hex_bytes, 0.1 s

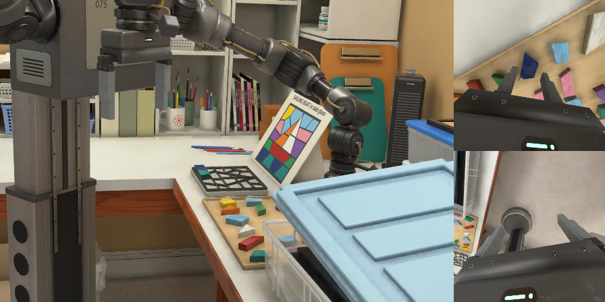R -134 205 1038, 0 100 0, -59 0 -81, 110. L 335 617 1727, 0 100 0, -44 0 -90, 48. Base. Camera 673, 1 25 97, 100 -5 0

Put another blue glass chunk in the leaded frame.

8008008008008008000008028028348008008008F4800800800
